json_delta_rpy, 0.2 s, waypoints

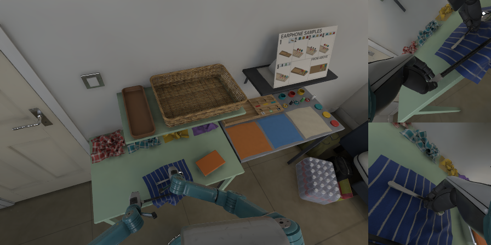R 497 1 16, -1 0 -100, 99 -17 -1, 0, tips 14 43 124, 21 50 125, 4 49 125. L 411 212 57, 2 0 -100, -100 -1 -2, 12, tips 16 -34 124, 21 -60 125, 5 -61 125. Base. Camera 156 110 1095, 53 -23 -81, -32 -95 6

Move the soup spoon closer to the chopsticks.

{"right": {"position": {"x": -0.3, "y": -0.8, "z": 0.0}, "rotation": {"roll": 0.5, "pitch": -0.2, "yaw": 0.0}, "thumb": {"thumb_x": 2.0, "thumb_y": 0.0, "thumb_z": -1.0}, "index": {"index_x": 0.0, "index_y": 2.0, "index_z": -1.0}, "middle": {"middle_x": 0.0, "middle_y": 4.0, "middle_z": 0.0}}, "left": {"position": {"x": -0.2, "y": -0.2, "z": 0.2}, "grip": 0.00, "thumb": {"thumb_x": 1.9, "thumb_y": -15.1, "thumb_z": -5.1}, "index": {"index_x": -1.0, "index_y": 11.7, "index_z": -4.6}, "middle": {"middle_x": 0.1, "middle_y": 5.6, "middle_z": -2.3}}}
